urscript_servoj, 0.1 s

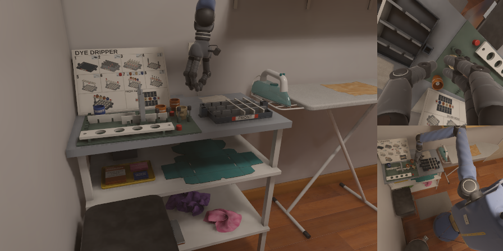R joints 77 116 -107 89 -55 12 38, 205 -978 142, 13 6 -99, 89 44 14, 12, tips 0 -18 177, 15 17 178, -15 17 178. Torso joints 923. Base. Camera 619 -34 402, -34 -86 -39, -93 37 0
servoj([1.3408, 2.0204, -1.8744, 1.5525, -0.9646, 0.2121, 0.6680])
rq_move(234)
set_thumb([0.000, -0.018, 0.177])
set_index([0.015, 0.017, 0.178])
set_middle([-0.015, 0.017, 0.178])
set_torso([0.923])
set_base([0.000, 0.000, 0.0000])

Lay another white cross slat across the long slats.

servoj([1.3040, 1.9380, -1.7979, 1.4848, -1.0218, 0.2500, 0.5339])
set_index([0.015, 0.016, 0.178])
set_torso([0.921])
set_base([0.000, 0.000, 0.0003])
